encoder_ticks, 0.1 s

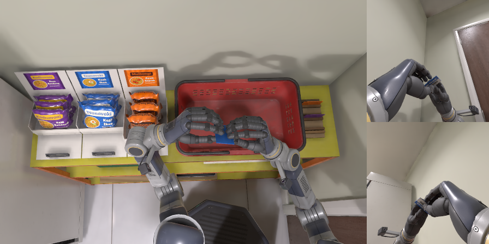R joints -1 34 -36 106 137 -23 -55, 362 135 1220, -19 96 21, 43 -11 90, 0, tips 15 40 124, 21 54 125, 4 51 125, -13 48 122, -27 50 109. L joints 29 35 9 115 116 -75 0, 358 171 1225, 5 -100 -5, -42 2 -91, 18, tips 15 -30 124, 21 -63 126, 4 -63 125, -12 -64 122, -28 -66 110. Torso joints 496. Base. Camera 149 215 2061, 26 5 -96, 21 -98 0
2034,2439,1633,3249,3601,1787,1417,0,15,40,124,21,54,125,4,51,125,-13,48,122,-27,50,109,2376,2446,2149,3359,3370,1191,2051,18,15,-30,124,21,-63,126,4,-63,125,-12,-64,122,-28,-66,110,496,0,0,2048

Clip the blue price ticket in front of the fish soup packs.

2034,2439,1633,3249,3602,1787,1416,0,15,50,121,21,48,123,4,48,123,-13,48,122,-28,50,109,2377,2448,2149,3358,3371,1190,2052,9,15,-35,124,21,-57,125,4,-59,125,-12,-59,122,-28,-60,110,496,0,0,2048
